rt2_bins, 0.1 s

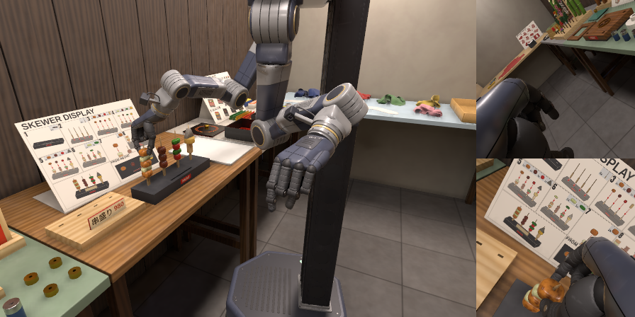R 483 166 163, 3 15 -99, 97 -26 -1, 12, tips 16 28 124, 15 65 125, 6 45 63, -10 43 56, -22 41 51. L 39 500 212, 20 28 -94, -54 -77 -34, 25, tips 15 -19 124, 15 -75 126, 6 -44 74, -10 -41 66, -21 -39 59. Base. Camera 40 967 497, 16 -91 -39, -99 -17 -1

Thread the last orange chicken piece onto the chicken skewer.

0 128 128 128 128 128 128 255 128 124 129 128 132 129 128 128 128 128 128 128 128 128 128 128 128 128 128 128 128 186 128 128 128 128 128 128 128 128 128 128 128 128 128 128 128 128 128 128
